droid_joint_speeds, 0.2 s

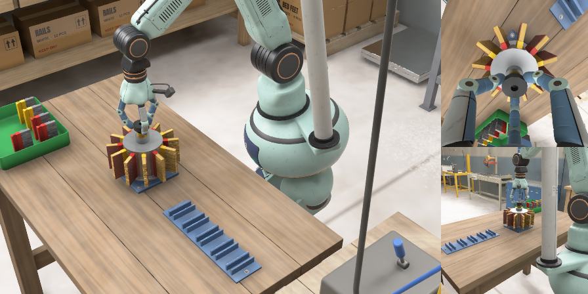R joints -17 7 109 -3 54 -15, 392 122 167, -1 0 -100, 83 56 -1, 37, tips 0 -26 146, 25 11 145, -22 14 145. Torso joints 203. Base. Camera 528 1509 1120, -20 -78 -60, -97 25 0

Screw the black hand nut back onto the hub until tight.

[0.01, 0.00, 0.01, 0.01, 0.00, 2.08, 0.84, 0.000, 0.000, 0.000, 0.000, 0.000, 0.000, 0.000, 0.000, 0.000, 0.000, 0.000, 0.000, 0.00]
